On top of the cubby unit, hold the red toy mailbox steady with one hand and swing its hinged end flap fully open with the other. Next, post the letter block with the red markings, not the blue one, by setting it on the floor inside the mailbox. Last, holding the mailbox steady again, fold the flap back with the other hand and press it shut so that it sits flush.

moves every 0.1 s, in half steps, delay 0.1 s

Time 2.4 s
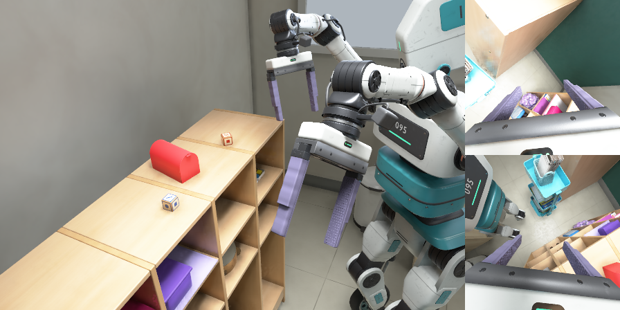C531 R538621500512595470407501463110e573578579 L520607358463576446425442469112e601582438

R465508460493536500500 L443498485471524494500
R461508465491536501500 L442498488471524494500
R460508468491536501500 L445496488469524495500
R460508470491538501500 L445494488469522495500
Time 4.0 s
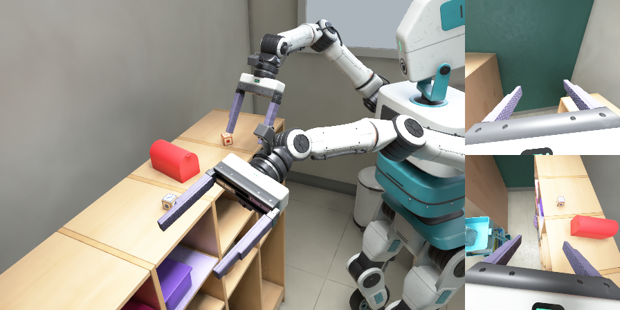C531 R497627483462584461428500570110e567580569 L474602352432520430427480565112e586605432

R449504516495536507500e494506490 L465492504465514495500
R451504519495538507500e496504489 L467492508465514495500
R452504521495538507500e493504488 L471496510465512495500
R453502523496536509500e494504485 L476494510463512496500
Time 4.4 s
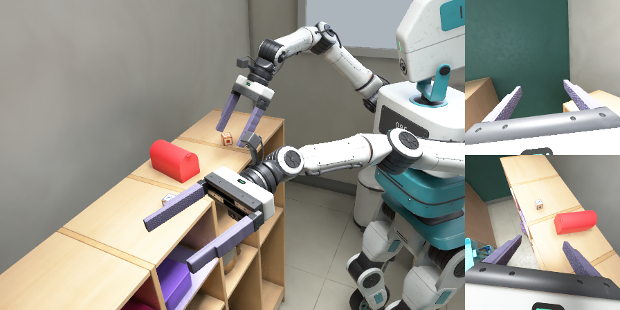C531 R486628486448580470451500587110e566581566 L467600353425505434434502575112e584612429

R456502528498536508500e494506485 L479496512463510496500
R461502532498538508500e493506483 L482498513465510495500
R465504532498538508500e493508483 L483498515464510493500
R467502535499536510500e493508483 L489498513462508494500
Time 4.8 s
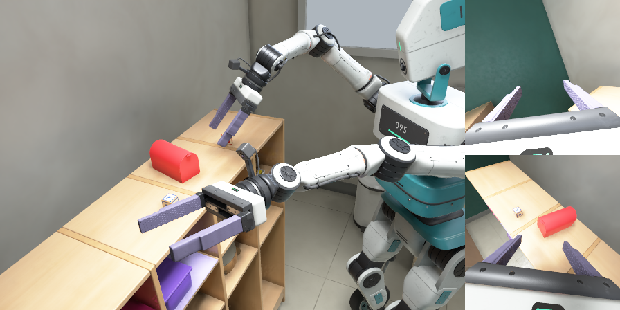C531 R475628493436576487481500598110e564583562 L462600357419489442441529576112e582619431

R472502539501536509500e492510486 L493500516462506494500
R477502544501538509500e491510484 L496500521464506493500
R480502544501538509500e491510484 L498502524464506493500
R482502545501536509500e492508482 L500502523463506496500e495574499
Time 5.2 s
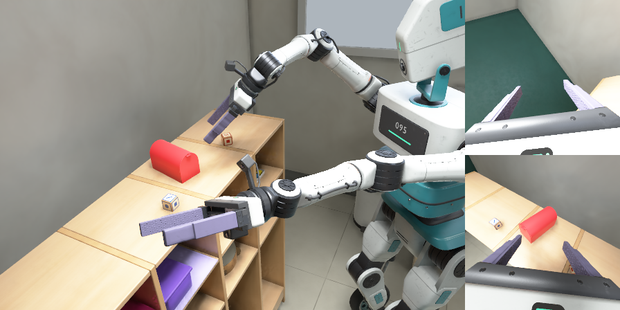C531 R470629503430571507510500600110e562586559 L461600361416478451447553566112e579630434

R482500545502536508500e491512480 L500504528462506494500e500578493
R485500546502536508500e489516477 L504508530461504493500
R487502540501532506500e491514477 L506506534462504494500
R490502531503524505500 L506508538464504493500
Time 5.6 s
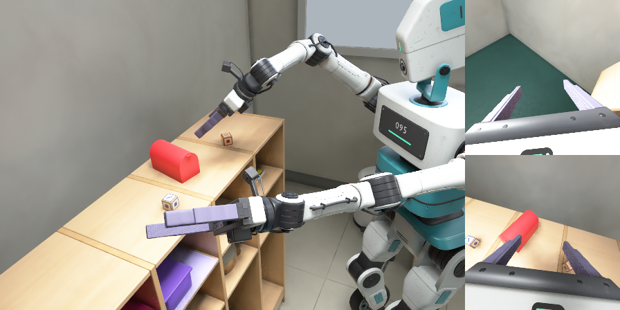C531 R467629512430567524533500594110e560588555 L461602366413471460452570552112e579642432

R495500519502514503500 L507510540463504492500
R498500508501506502500 L508512542463504492500
L508510542464504493500
L505512541466506494500
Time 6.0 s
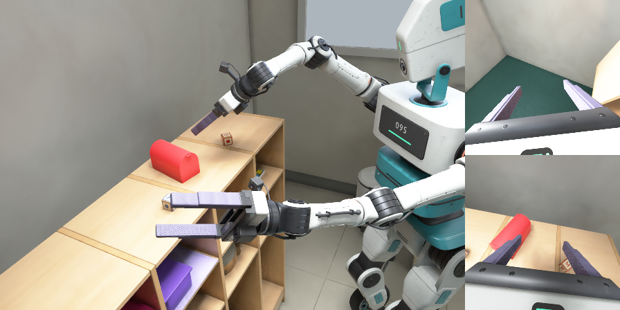C531 R466629515431566531542500591110e559589552 L462604375410467472459585532112e581654432

L506510529478504494500
L503502512492502498500
L500498504
hold
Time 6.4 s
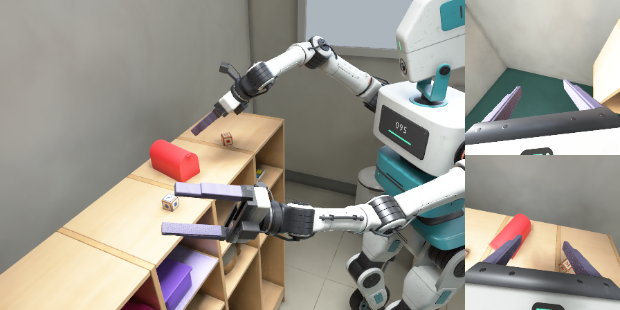C531 R466629515431566531542500591110e559589552 L463605381408466478462590521112e583660430

hold
hold
L499508531488498503500
L500516563475496505500
R500500500 L498520580468496505500
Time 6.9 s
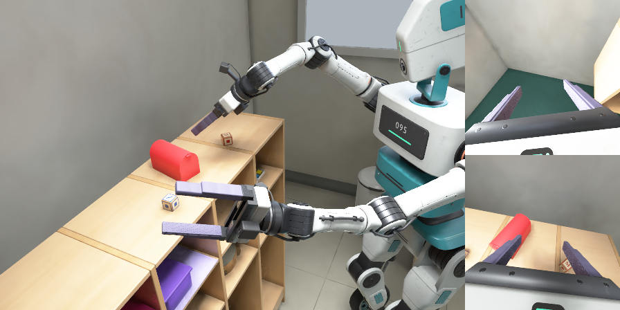C531 R466629515431566531541500591110e559589552 L463607385409464480461591514112e585664431

L497520585464498505500
L497522583463502503500e527536459
L499524577463504501500e528524444
L500522574461506497500e526510438
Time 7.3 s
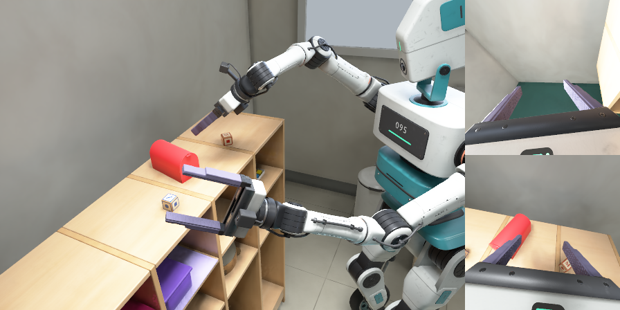C531 R466629515431566531541500591110e559589552 L462611401410457488458590492112e589671427

L500526567462506494500e517508465
L502522563463508496500e509508488
L502518563463508496500e506506494
R500500500 L502518559462508494500e506502490
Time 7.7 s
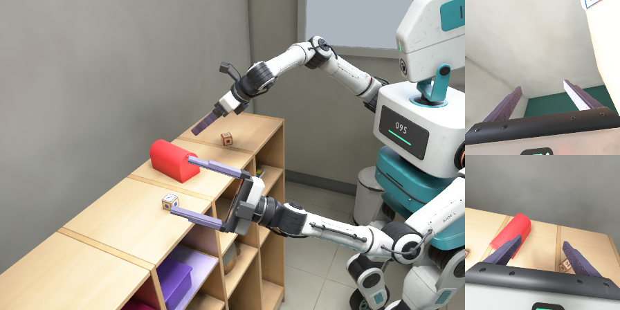C531 R466629515431566531541500591110e559589552 L462616417409458504459586469112e592673420

L502520559464508493500
L501520557464508493500
L503520556464508493500
L506520557464508493500
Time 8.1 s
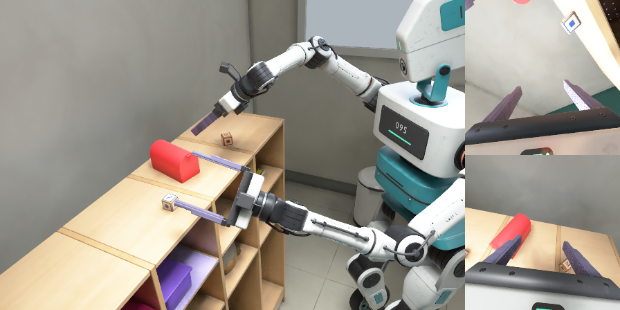C531 R466629515431566531541500591110e559589552 L462621430408466520461576448112e593673417

L506520557465508495500
L506520557465508495500
L506522557462508494500
L506524557462508494500
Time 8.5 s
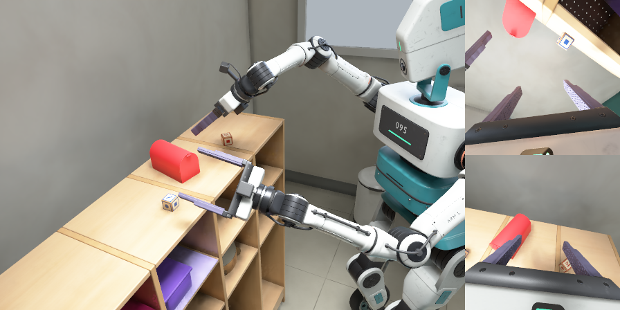C531 R466629515431566531541500591110e559589552 L463625442408477533460560431112e594671414

L507524556465508495500
L507524556465508495500
L506524557465508495500
L506524557465508495500
